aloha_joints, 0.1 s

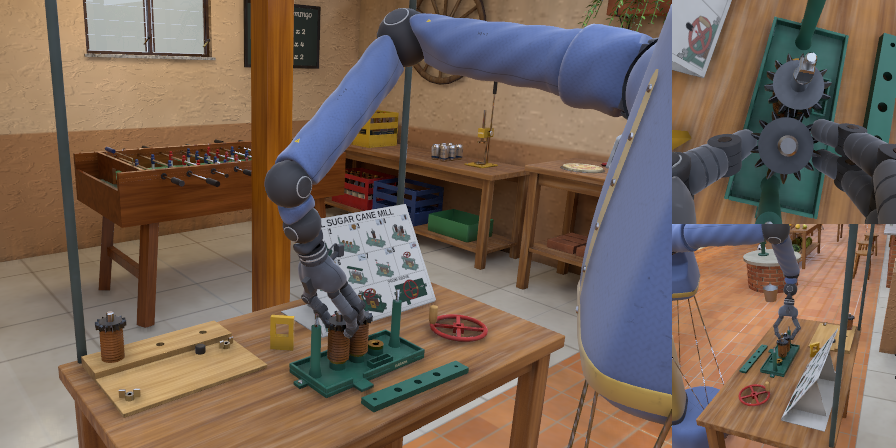R joints 102 30 -136 107 -73 2 1, 640 -340 126, -18 -38 -91, -94 34 5, 50, tips 0 -36 176, 15 34 178, -15 38 178. Torso joints 855. Base. Camera 220 802 685, 34 -90 -27, -93 -36 3
[1.775, 0.529, -2.374, 1.863, -1.281, 0.034, 0.014, 0.33, 0.000, -0.036, 0.176, 0.015, 0.034, 0.178, -0.015, 0.038, 0.178, 0.855, 0.000, 0.000, 0.000]

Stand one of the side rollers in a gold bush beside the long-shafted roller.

[1.774, 0.529, -2.374, 1.863, -1.281, 0.033, 0.014, 0.33, 0.000, -0.037, 0.176, 0.015, 0.035, 0.178, -0.015, 0.039, 0.178, 0.855, 0.000, 0.000, 0.000]
